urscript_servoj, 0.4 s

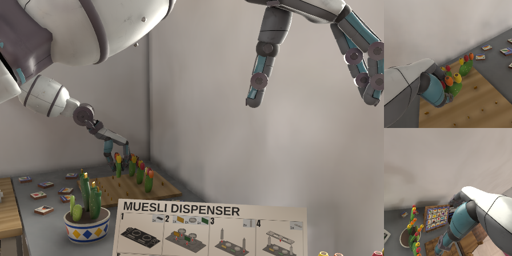R joints 71 69 -32 92 47 -91 42, 696 -651 560, 8 -6 -99, 80 -59 10, 119, tips 21 -14 152, 30 130 154, 6 130 155. L joints 68 74 -87 84 82 -24 18, 668 567 107, 2 -17 -99, -100 -4 -2, 9, tips 21 -42 153, 34 -71 155, 9 -72 155. Torso joints 558. Camera 363 -1115 629, 34 92 -21, 94 -35 1
servoj([1.2351, 1.1969, -0.5510, 1.6025, 0.8202, -1.5916, 0.7335]) # right
rq_move(0) # right
set_thumb([0.021, -0.014, 0.152]) # right
set_index([0.030, 0.130, 0.154]) # right
set_middle([0.006, 0.130, 0.155]) # right
servoj([1.1941, 1.2910, -1.5154, 1.4662, 1.4277, -0.4151, 0.3185]) # left
rq_move(235) # left
set_thumb([0.021, -0.042, 0.153]) # left
set_index([0.034, -0.071, 0.155]) # left
set_middle([0.009, -0.072, 0.155]) # left
set_torso([0.558])

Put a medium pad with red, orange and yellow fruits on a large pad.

servoj([1.2346, 1.1982, -0.5501, 1.6038, 0.8209, -1.5912, 0.7339]) # right
servoj([1.2333, 1.3640, -1.4518, 1.6892, 1.5294, -0.5352, 0.1537]) # left
rq_move(255) # left
set_thumb([0.022, -0.053, 0.150]) # left
set_index([0.033, -0.063, 0.153]) # left
set_middle([0.008, -0.067, 0.153]) # left
